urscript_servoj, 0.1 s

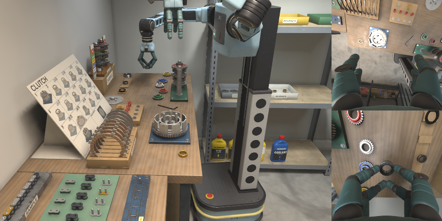R joints 86 44 -92 102 86 -85 65, 475 -164 114, 1 0 -100, 99 -12 1, 25, tips 18 -20 130, 19 21 131, -19 5 125, -19 -6 126. L joints 145 69 -114 96 -68 116 -62, 404 380 387, 0 0 -100, 0 -100 0, 112, tips 19 66 131, 19 -66 131, -19 -66 131, -19 66 131. Torso joints 766. Base. Camera 545 1430 561, -10 -90 -42, -99 11 0
servoj([1.5060, 0.7746, -1.6090, 1.7856, 1.4982, -1.4888, 1.1322]) # right
rq_move(199) # right
set_thumb([0.018, -0.020, 0.130]) # right
set_index([0.019, 0.021, 0.131]) # right
set_middle([-0.019, 0.005, 0.125]) # right
set_ring([-0.019, -0.006, 0.126]) # right
servoj([2.5276, 1.2032, -1.9887, 1.6742, -1.1851, 2.0164, -1.0826]) # left
rq_move(0) # left
set_thumb([0.019, 0.066, 0.131]) # left
set_index([0.019, -0.066, 0.131]) # left
set_middle([-0.019, -0.066, 0.131]) # left
set_ring([-0.019, 0.066, 0.131]) # left
set_torso([0.766])
set_base([0.000, 0.000, 0.0000])

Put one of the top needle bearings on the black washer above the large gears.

servoj([1.5712, 0.7570, -1.5802, 2.0024, 1.5635, -1.5608, 1.3328]) # right
rq_move(233) # right
set_thumb([0.018, -0.001, 0.123]) # right
set_index([0.019, -0.010, 0.116]) # right
set_middle([-0.019, -0.008, 0.118]) # right
set_ring([-0.019, 0.007, 0.119]) # right
servoj([2.5270, 1.2054, -1.9894, 1.6772, -1.1867, 2.0145, -1.0824]) # left
set_base([0.000, 0.000, -0.0001])
